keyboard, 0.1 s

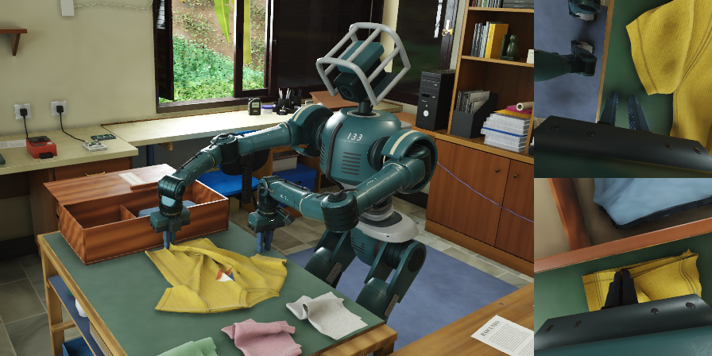R -277 726 1482, -11 97 23, 82 -4 57, 3. L 13 739 1503, -7 99 7, -82 -2 -58, 19. Base. Camera 764, 1 32 95, 100 -3 0

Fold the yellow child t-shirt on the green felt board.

R> d4 r1 w2 k1 x3 L> z2
